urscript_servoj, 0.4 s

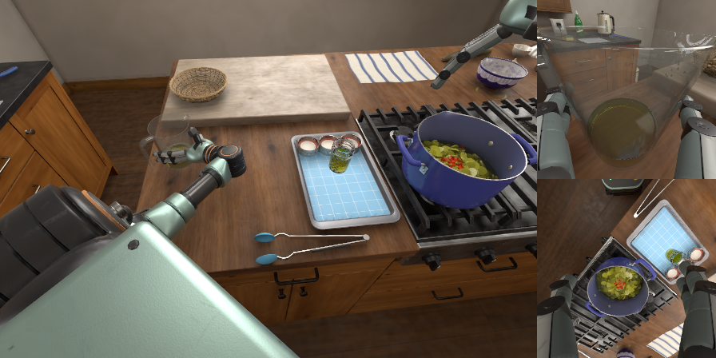R joints 105 -23 11 6 -115 -65, 625 10 410, 0 0 -100, 0 100 0, 126, tips 0 -75 146, 12 74 147, -12 74 147. L joints 6 30 79 131 90 3, 420 670 71, -10 97 -20, 99 10 0, 126, tips 0 75 146, 12 -74 146, -12 -74 146. Torso joints 807. Camera 115 50 644, 50 40 -77, 63 -78 0
servoj([1.8344, -0.3977, 0.1863, 0.1101, -1.9990, -1.1404]) # right
rq_move(0) # right
set_thumb([0.000, -0.075, 0.146]) # right
set_index([0.012, 0.074, 0.147]) # right
set_middle([-0.012, 0.074, 0.147]) # right
servoj([0.1098, 0.5205, 1.3834, 2.2923, 1.5715, 0.0548]) # left
rq_move(0) # left
set_thumb([0.000, 0.075, 0.146]) # left
set_index([0.012, -0.074, 0.146]) # left
set_middle([-0.012, -0.074, 0.146]) # left
set_torso([0.807])

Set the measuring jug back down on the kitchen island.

servoj([0.1068, 0.5149, 1.3967, 2.2866, 1.5803, 0.0487]) # left
set_thumb([0.000, 0.076, 0.146]) # left
set_index([0.012, -0.074, 0.147]) # left
